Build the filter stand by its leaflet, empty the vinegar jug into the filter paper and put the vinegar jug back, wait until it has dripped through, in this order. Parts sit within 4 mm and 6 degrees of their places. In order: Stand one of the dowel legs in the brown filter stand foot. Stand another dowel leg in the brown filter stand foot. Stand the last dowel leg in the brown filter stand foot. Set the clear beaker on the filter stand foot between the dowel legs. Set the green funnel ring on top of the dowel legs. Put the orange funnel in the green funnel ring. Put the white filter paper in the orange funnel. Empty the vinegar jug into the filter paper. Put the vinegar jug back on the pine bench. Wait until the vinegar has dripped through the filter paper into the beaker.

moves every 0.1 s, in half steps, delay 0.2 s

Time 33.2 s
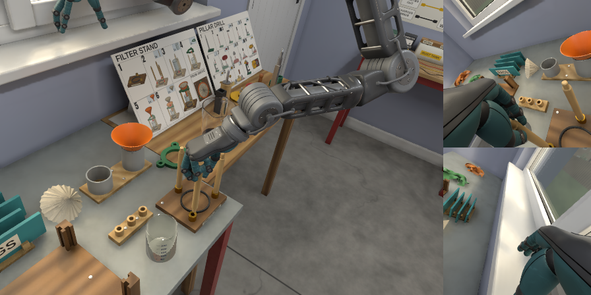C539 R410589479499600500418500443096t515488623i521606624m504606625r487607622e468582565 L502632385500600498597500525008t515465624i524444625m506441625r490457555e608571425

L497510501
L498510499
L499512502
L500512500
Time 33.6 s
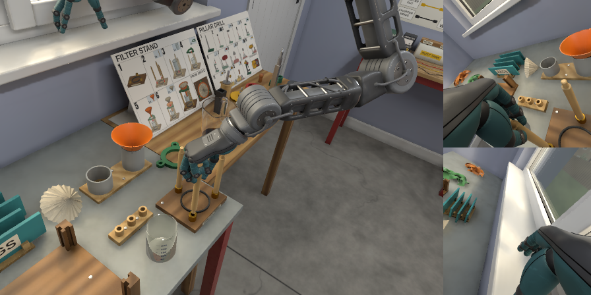C539 R411589479499600500418500443096t515488623i521606624m504606625r487607622e468582565 L501634385500600498597500525008t515465624i524444625m506441625r490457555e607572425

L500512500
L500512500
L500512500
L498510499
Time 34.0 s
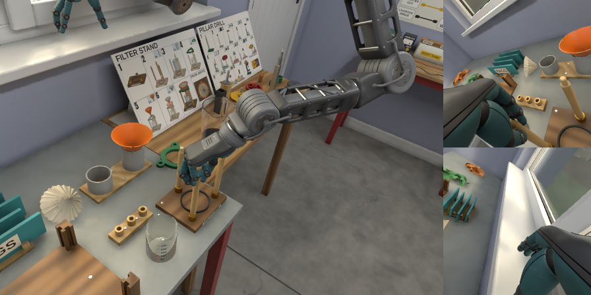C539 R410589479499600500418500443096t515488623i521606624m504606625r487607622e468582565 L501636385500600498597500525007t515465624i524444625m506441625r490457555e606572425

L498510499
L500508500
L500506500
hold
